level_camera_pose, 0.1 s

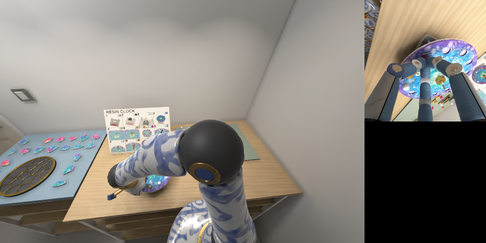R -203 611 260, -4 96 29, -12 -30 95, 0, tips 0 -7 147, 7 4 147, -6 4 147. Base. Camera 705, 0 64 77, 100 0 0
R449653315496596529488470595000t500500500i500500500m500500500 B500500500

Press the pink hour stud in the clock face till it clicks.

R449655316491596528489472595001t500508496i491495495m509494495
